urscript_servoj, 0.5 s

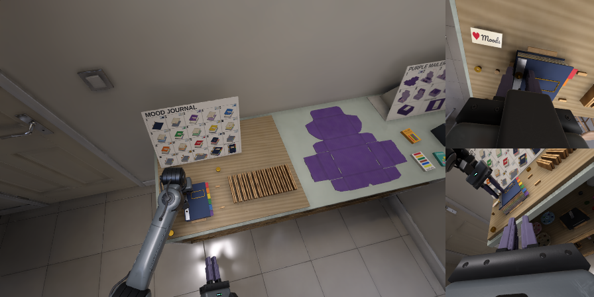R joints -24 7 -78 76 69 15 -135, 173 45 870, 94 20 -26, 5 -87 -48, 13. L joints 2 1 -15 93 16 -94 12, 436 172 867, 0 1 -100, 21 -98 -1, 28. Torso joints 574. Base. Head 0 62. Camera 224 0 1688, 47 0 -88, 0 -100 0
servoj([-0.4170, 0.1153, -1.3535, 1.3312, 1.2110, 0.2550, -2.3616]) # right
rq_move(220) # right
servoj([0.0374, 0.0193, -0.2686, 1.6146, 0.2818, -1.6482, 0.2008]) # left
rq_move(179) # left
set_torso([0.574])
set_base([0.000, 0.000, 0.0000])
set_head([-0.0016, 1.0837])

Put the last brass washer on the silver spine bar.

servoj([0.0276, 0.0352, -0.2670, 1.6732, 0.2826, -1.6935, 0.1995]) # left
set_base([0.000, 0.000, -0.0001])
